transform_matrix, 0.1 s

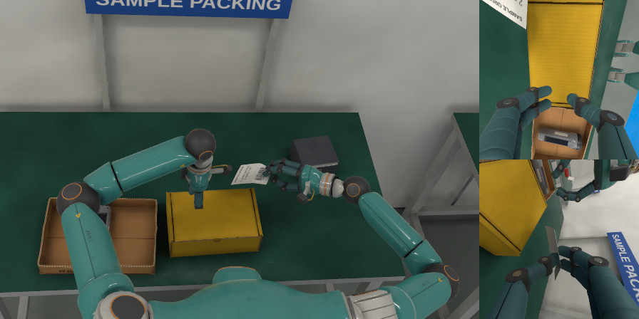R 526 -144 977, 46 84 -28, 22 21 95, 0, tips 0 -7 144, 12 5 146, -12 6 146. L 470 57 958, 5 -2 -100, -100 -2 -5, 23, tips 0 21 145, 12 -19 146, -12 -19 146. Base. Camera -393 185 2250, 60 -16 -79, -11 -99 11
right matrix: -0.862 0.216 0.459 0.526 0.499 0.205 0.842 -0.144 0.087 0.955 -0.285 0.977; gripper: 0.000; thumb: 0.000 -0.007 0.144; index: 0.012 0.005 0.146; middle: -0.012 0.006 0.146
left matrix: 0.016 -0.998 0.053 0.470 -1.000 -0.017 -0.019 0.057 0.019 -0.053 -0.998 0.958; gripper: 0.023; thumb: 0.000 0.021 0.145; index: 0.012 -0.019 0.146; middle: -0.012 -0.019 0.146
base: 0.000 0.000 0.000

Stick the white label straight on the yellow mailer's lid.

right matrix: -0.928 0.158 0.337 0.513 0.365 0.210 0.907 -0.120 0.072 0.965 -0.252 0.971; thumb: 0.000 0.000 0.141; index: 0.012 -0.001 0.143; middle: -0.012 0.000 0.143
left matrix: 0.016 -0.998 0.053 0.470 -1.000 -0.017 -0.019 0.057 0.020 -0.053 -0.998 0.958; index: 0.012 -0.020 0.146
